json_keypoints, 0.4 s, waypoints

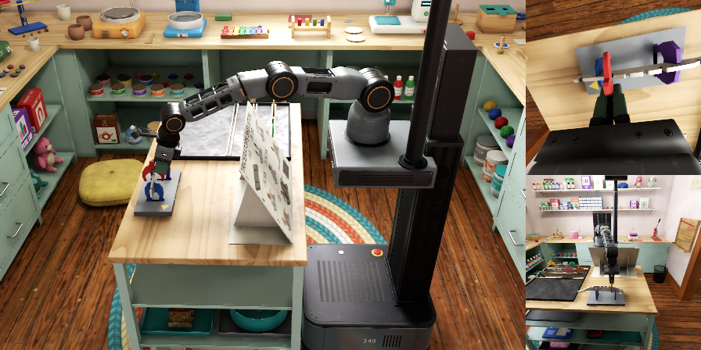R 723 170 908, 29 1 -96, 2 -100 0, 5. Base. Camera 363 1639 1879, 2 -83 -56, -100 -2 -1
{"arm": {"points": [687.9, 168.9, 1023.1, 722.4, 182.6, 908.2, 722.8, 157.4, 908.1]}, "base": [0.0, 0.0, 0.000]}

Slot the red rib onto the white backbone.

{"arm": {"points": [687.5, 167.6, 1020.3, 722.3, 181.1, 905.7, 722.7, 158.2, 905.4]}}
